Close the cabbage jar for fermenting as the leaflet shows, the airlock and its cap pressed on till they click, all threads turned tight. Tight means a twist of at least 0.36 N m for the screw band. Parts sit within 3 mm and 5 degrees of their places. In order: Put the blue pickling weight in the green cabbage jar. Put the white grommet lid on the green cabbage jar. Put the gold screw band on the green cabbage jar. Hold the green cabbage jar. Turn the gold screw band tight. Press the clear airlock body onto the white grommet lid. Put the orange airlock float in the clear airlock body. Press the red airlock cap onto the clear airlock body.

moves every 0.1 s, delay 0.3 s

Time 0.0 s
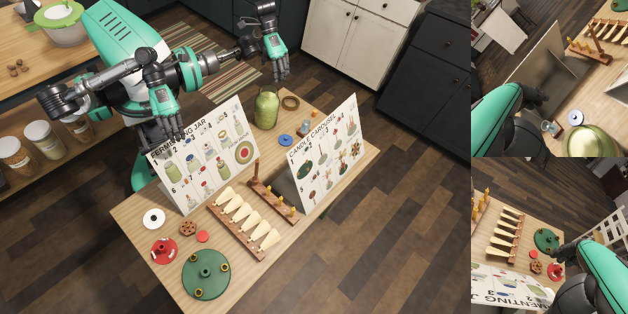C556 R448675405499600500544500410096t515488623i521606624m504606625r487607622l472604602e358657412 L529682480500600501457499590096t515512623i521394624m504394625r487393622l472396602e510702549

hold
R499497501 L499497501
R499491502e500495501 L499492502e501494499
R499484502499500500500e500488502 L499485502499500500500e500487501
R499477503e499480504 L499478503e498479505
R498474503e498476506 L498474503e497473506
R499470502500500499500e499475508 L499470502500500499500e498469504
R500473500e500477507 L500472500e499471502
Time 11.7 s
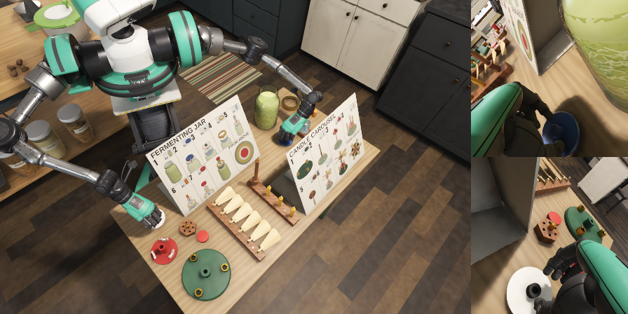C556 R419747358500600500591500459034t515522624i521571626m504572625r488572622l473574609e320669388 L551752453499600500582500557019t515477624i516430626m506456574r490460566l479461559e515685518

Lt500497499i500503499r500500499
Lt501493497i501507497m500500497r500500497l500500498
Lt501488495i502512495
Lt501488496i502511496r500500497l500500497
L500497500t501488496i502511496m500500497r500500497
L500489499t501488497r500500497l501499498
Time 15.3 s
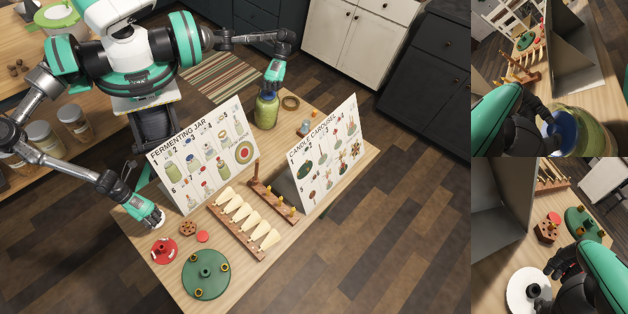C556 R419747358500600500591500459034t515522624i521571626m504572625r488572622l473574609e320668388 L529710483499600500542501591005t516467624i516440625m506455562r490457556l478458551e481693548

hold
hold
R500506502
R500511503500499501500
R500515503
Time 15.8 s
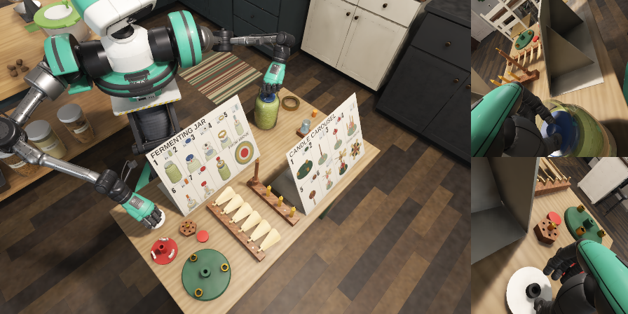C556 R419747358500600500591500459034t515522624i521571626m504572625r488572622l473574609e320668388 L529713483500600499542501591005t516467623i516440625m506455562r490457556l478458551e481693548

R500514501
R500512501
R500507501t500503500i500496500m500497500r500497500l500497500 Lt501491498i501508498
Rt500509500i500491500m500492500r500491500l500492500 Lt500497499i500503499
R500501500t500512500i500488500m500488500r500488500l500488500 Lt500501500i500499500
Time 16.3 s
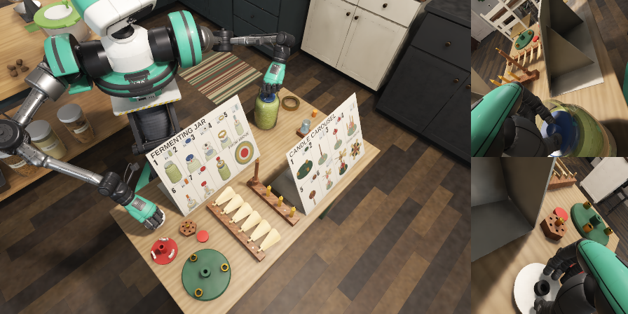C556 R419753359499600501591501460034t515522624i521571626m504572625r488572622l473574609e321671388 L529713483500600500542501591005t516467623i516440625m506455562r490457556l478458551e481693548

Rt500503500i500497500m500499500r500493500l500493500 L500501500t500501500i500499500
Rt500506498i500497498m500500499r500496500l500495500 Lt500502500i500498500
Rt501511496i500495498m500500499
Rt501513496i500493498m500497499
Rt501507499i500494499m500498500r500499500 Li500499500m500500502r500501502l500501501
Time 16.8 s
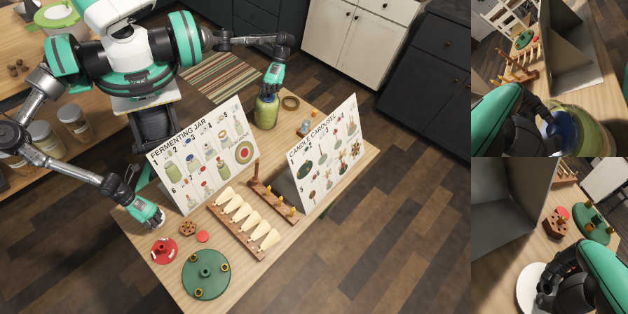C556 R419754360500600500591500460019t515529625i521562626m504564625r488561622l472563609e321672388 L529713483500600500542501591008t515469624i516438625m506455562r490457556l478458551e481693548

R500499500t501507498i499493498r500499500l500499500 L500498500t500501500i500498500m500503504r500504504l500500503
R500490500t501506498i499494498 L500491500t500502501m500500505r500501505l500501503
R500478500 L501481500500499500500i499498501m500500505r500501503l501503504
R500461500t501508498i500493498m500498499r500498500l500499500 L503470501500495500500m500500504r500499504l501502504
R499450501 L507463502500490500500m500500502l501501503e511490501
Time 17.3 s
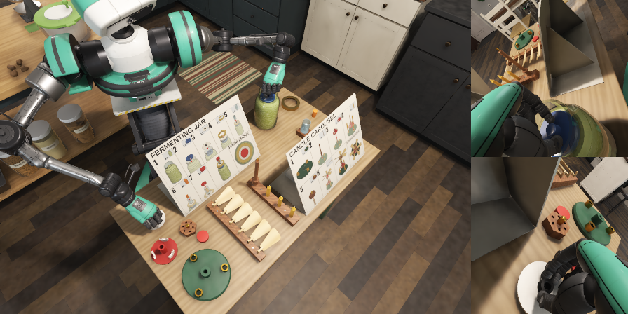C556 R419753360499600501591501460015t515532624i521562625m504563625r488559622l472561609e321671388 L529712483499600500542501591010t515471624i516435625m506456566r490459560l478459554e481693548

R499441501500502500500 L515464504500483500500m500500502r500499503
R498438501500507500500t502510498i499492498e490474502 L520469505500479500500m500500502r500500502l500500502
R498437501500516500500t502512497i499491498m500498500 L509477501500478501500m500500502
R498437501501524500500i499491497 L493485496501480500500m500500502r500501501
R499438501501529500500t502512496i499489497m500496499r500499500l500499500 L481497495501482500500m500500502r500501501
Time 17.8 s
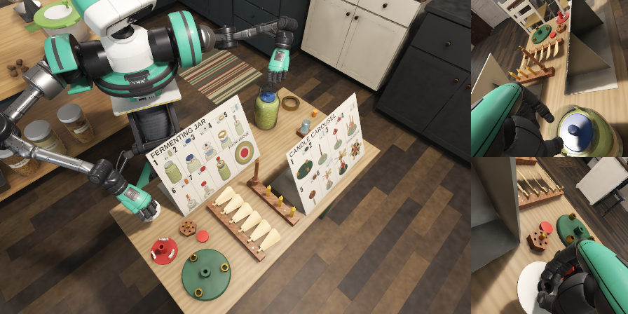C556 R418731360500600500591500458015t515532624i522562625m504562624r488557622l472560609e317664389 L534697484500600500526500597012t515472625i515434626m506456570r490458564l479461558e485690548

R500437500500531500500l500498500 L479505495500484500500m500500502
R502438500500531500500 L486506497500490500500m500500502
R504441501500530501500
R504452501500524501500e522475493
R503465502500517501500e516478496
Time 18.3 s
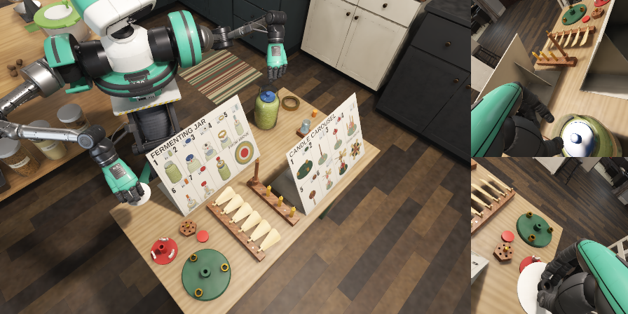C556 R418697360500600500559500419014t515533624i521562626m504561625r488556622l472558609e317650388 L528694482500600500493500600012t515472625i515434626m506457573r490460566l479461559e478692550

R501481501500510500500e510488498
Rt501511497i500491497
Rt501508498i500492497m501498499
hold
hold
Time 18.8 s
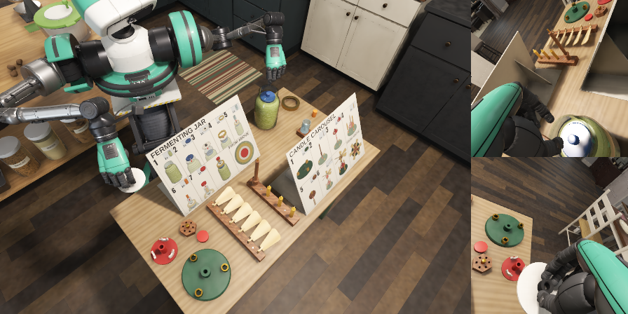C556 R419682360500600500535500406014t515533624i521562626m504561625r488556622l472558609e324642386 L528694482499600501493499600012t515472625i515434626m506457574r490460566l479461559e478692550

Rt502509498i499493498 B500504505
B500511514
B499520525
R504499502500500501500 B498528534
B498535544
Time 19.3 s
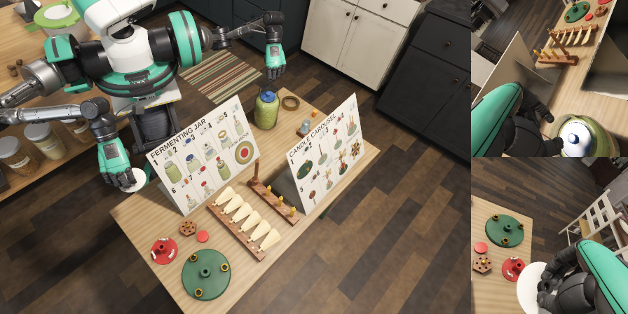C556 R421682361500600500537500407015t515532624i521562626m504561625r488556622l472558609e327642385 L529693485500600501491499600012t515472625i515434626m506457574r490460566l479461559e479692552

B498542552
B497547559
B496552564
B495555569
B495557572
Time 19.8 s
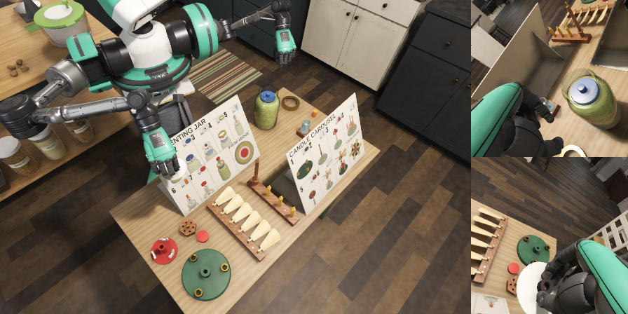C556 R458682374499600500551501414015t516532624i521562626m504561625r488556622l472558609e360642384 L544694514499600501475499597012t515472625i515434626m506457574r490460566l479461559e483692572

R500499502 B495557572
B495556571
B495555568
B496551564
B497546558
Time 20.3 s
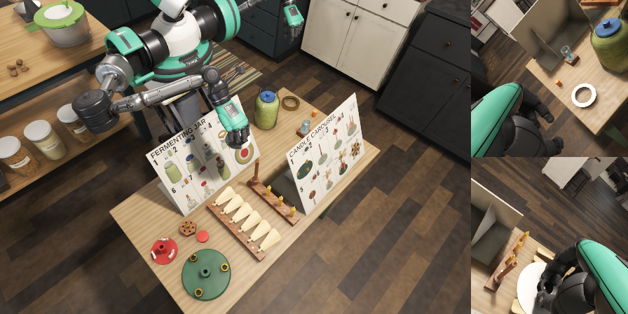C556 R503682403499600500569501428015t516532624i521562626m504561625r488556622l472558609e401642388 L556694558499600500454499589012t515472625i515434626m506457574r490460566l479461559e483692598

B497540551
B498534543
B499527533
B499519523
B499510512
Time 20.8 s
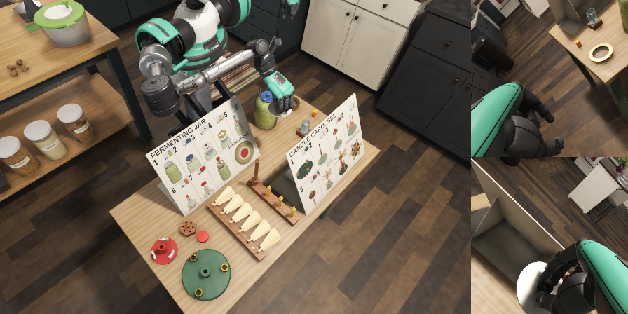C556 R540682440499600500583501445015t516532624i521562626m504561625r488556622l472558609e448642405 L558694603499600500436500577012t515472625i515434626m506457574r490460566l479461559e477692629

hold
hold
hold
hold
hold
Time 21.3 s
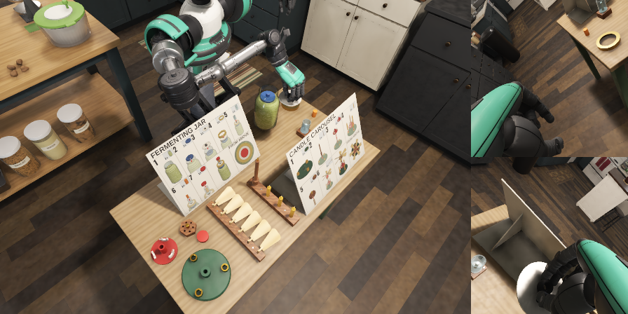C556 R546682448499600500586501449015t516532624i521562626m504561625r488556622l472558609e456642410 L557694612499600500433500574012t515472625i515434626m506457574r490460566l479461559e475692634

hold
hold
hold
R496502509
R491504521
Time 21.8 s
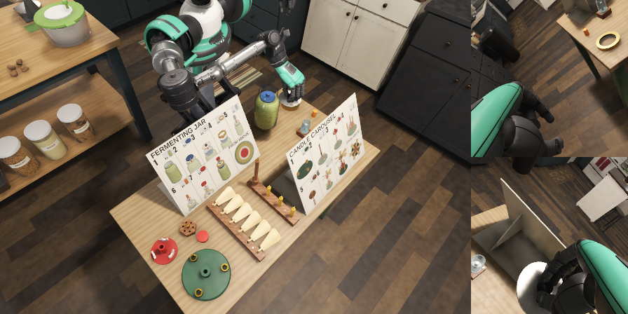C556 R546682448499600500586501448015t516532624i521562626m504561625r488556622l472558609e456642410 L557694612499600500433499574012t515472625i515434626m506457574r490460566l479461559e475692634

R486507536
R482510545
R480513551500499500500
R479516552t500511497i500492498m500497499
R479521549t500512497i500491498
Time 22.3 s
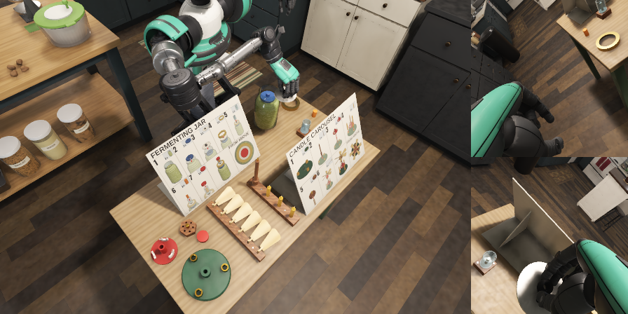C556 R542684458500600500586500448015t516532624i521562626m504561625r488556622l472558609e458642410 L557694611499600500433499574012t515472625i515434626m506457574r490460566l479461559e475692634

R481525543t501513496i499490497
R487525529m500496498
R494522515
R498514505t502508498i500493498m500497499
R499506501t502509498
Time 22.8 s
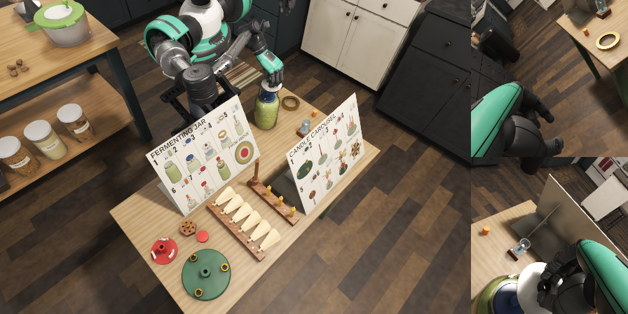C556 R531695483500600500586500449014t515532624i521561626m504561625r488556622l472558609e473643417 L557694612499600500433499574012t515472625i515434626m506457574r490460566l479461559e475692634

Rm500498499
hold
R500500500
R501504500
R501509501501500500500
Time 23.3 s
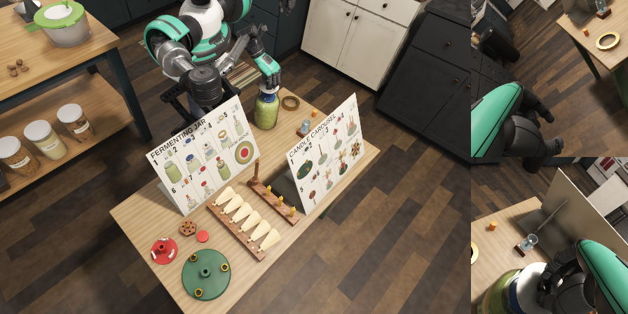C556 R530699484500600500586500449015t515532625i521561626m504561624r488556622l472558609e474645418 L557694611499600500433499574012t515472625i515434626m506457574r490460566l479461559e475692634

R501511501
R500510500
R500508500
R500506500
R500505500
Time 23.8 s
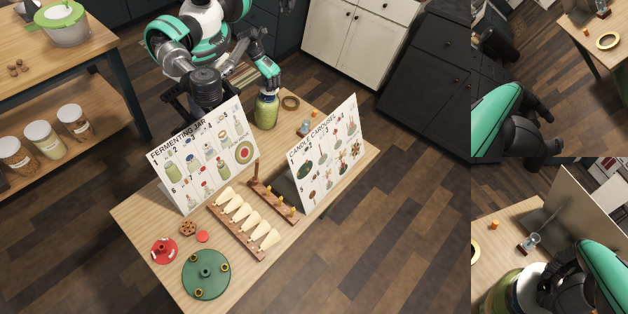C556 R531703484499600501586501449015t515532625i521561626m504561624r488556622l472558609e474646418 L557694611499600500433499574012t515472625i515434626m506457574r490460566l479461559e475692634

R500504499
Rt501512497i499493498
Rt502513496i499492497
Rt502515495i499491497
hold
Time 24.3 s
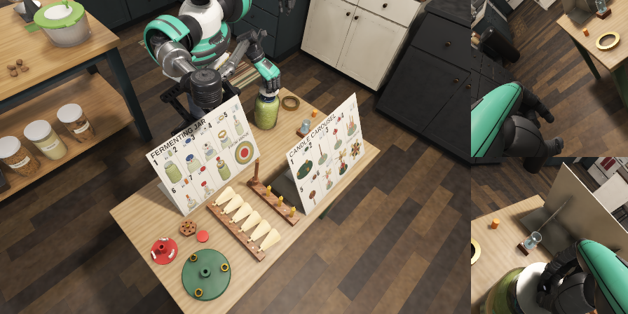C556 R531705484500600501586500449014t515531625i521560625m504561624r488556622l472558609e475648418 L557694612499600500433500574012t515472625i515434626m506457574r490460566l479461559e475692634

R499503500m500498500
R499499500t502514496
R498495501
R499494501
R500494500t501509498i500493498m500498499
R500498500
R500502500
R500505500
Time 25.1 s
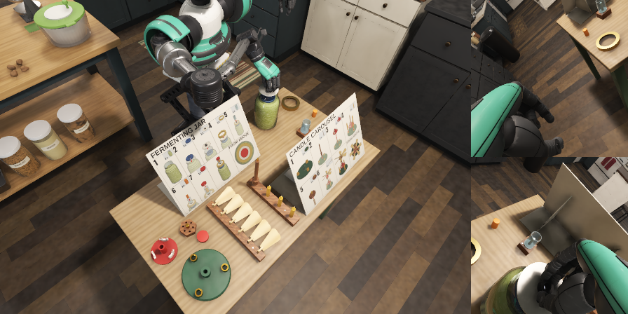C556 R530703485500600501586501449014t515532624i521561626m504561625r488556622l472558609e475647418 L557694611499600500433499574012t515472625i515434626m506457574r490460566l479461559e475692634

R500506500
R500505500
R500504500
hold
hold
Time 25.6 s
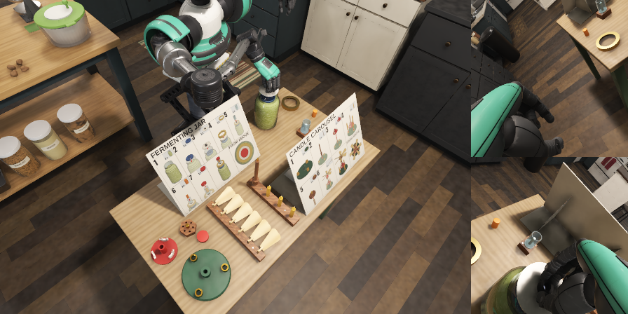C556 R530704485500600501586501449015t515531625i522561626m504561625r488556622l472558609e475647418 L557694611499600500433499574012t515472625i515434626m506457574r490460566l479461559e475692634

hold
Rt501505499i499496499m500499500
Rt500499500i500500501m500499500
Ri500501500m500501500r500501500l500501500
Rt500499500i500502500m500502500r500502500l500502500
Rt500498500i500503500m500503500r500503500l500503500
Rt500497500i500503500m500503500r500504500l500504500
Rt500493499i500510499m500508500r500509500l499511500
Rt500494500i500510499m500506500r500509500l499512500
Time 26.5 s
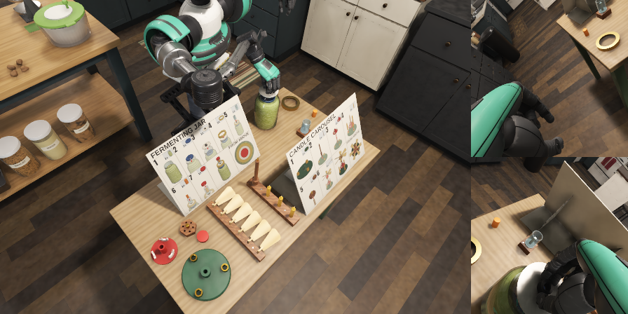C556 R530705485500600501586501449018t515530625i521563626m504563625r488557622l472559609e475648418 L557694611499600500433499574012t515472625i515434626m506457574r490460566l479461559e475692634

Rt500497500i500509499r500509500l501509500
Ri500501500l501504500
R499495500i500498500
R499486500t501500500
R500472500
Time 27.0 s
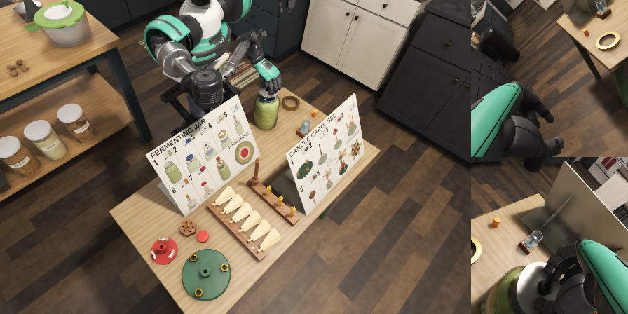C556 R530705485500600501586501449033t515523625i521573625m504570625r488570622l472573609e475648418 L557694611499600500433499574012t515472625i515434626m506457574r490460566l479461559e475692634

R501459501
R500455502
R500461502499499500500
R500475501
R500489500
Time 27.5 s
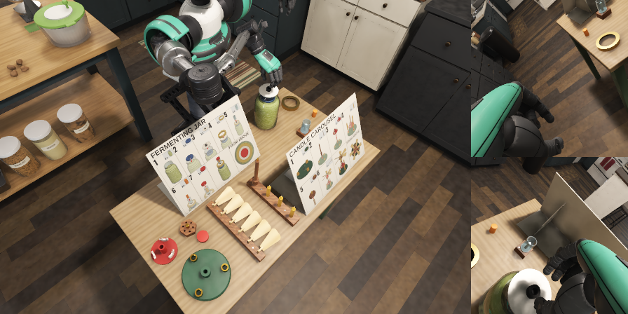C556 R531693485500600501586501449032t515523624i521571625m504570625r488571622l472573609e474643418 L557694611499600500433499574012t515472625i515434626m506457574r490460566l479461559e475692634

R500497500
hold
hold
Re497490501
Re494479503
R500499500e491470505
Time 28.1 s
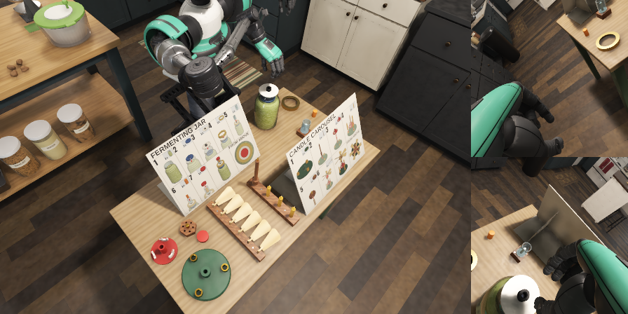C556 R530684485500600500586500450032t515523624i521571625m504570625r488571622l472573609e474638419 L557694611499600500433499574012t515472625i515434626m506457574r490460566l479461559e475692634

Re491469508
Re489467509
Re489468511
R500499500e491475510
Re496487506
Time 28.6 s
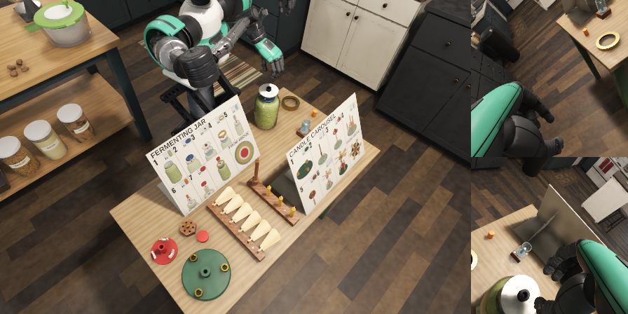C556 R531684485500600500586500450032t515523624i521571625m504570625r488571622l472573609e469625422 L557694611499600500433499574012t515472625i515434626m506457574r490460566l479461559e475692634

hold
hold
hold
hold
R508508505t500494500i500505500m500506500r500506500l500505500
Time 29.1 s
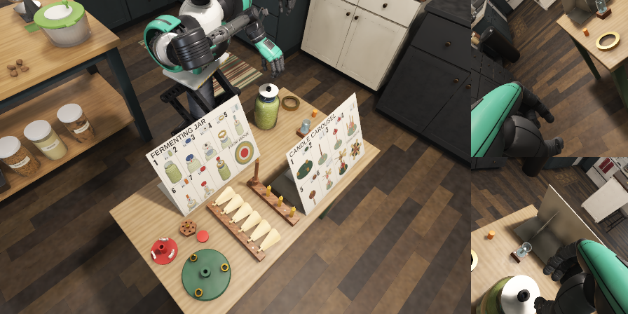C556 R531684485499600500586500450032t515523624i521571625m504570625r488571622l472573609e467618424 L557694611499600500433499574012t515472625i515434626m506457574r490460566l479461559e475692634

R518517511500499500500t500489500i500510500m500511500r500511500l500511500
R529529518500498500500t500484500i500515500m500515500r500513500l500515500
R536537523500497500500t500483500i500517500m500517500r500515500l500515498
R538545526500497500500t500482499i499515500m500517500r500517500l500513496
R535549527500496499500t500483499i500517500m501517500r500515499l501510496
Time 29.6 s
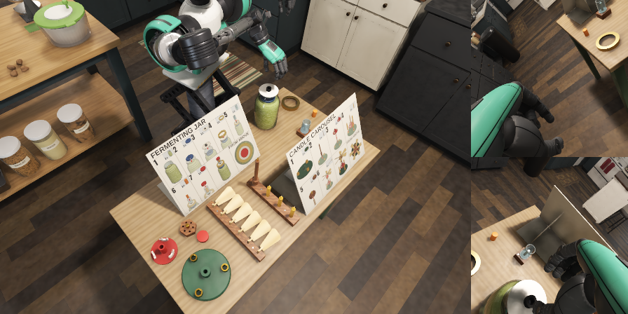C556 R535689488499600500587501450048t515516625i521578625m504579625r487579622l472581610e471619426 L557694611499600500433499574012t515472625i515434626m506457574r490460566l479461559e475692634

R530552526500494499500t500486498i500513499m501514500r500512499l500512494
R526554525500493499500t500492499r500508500l500508496
R524556524500492499500r500506500l499505497
R523558524501491499500e522541522
R520558523501491499500i500503499e516559514
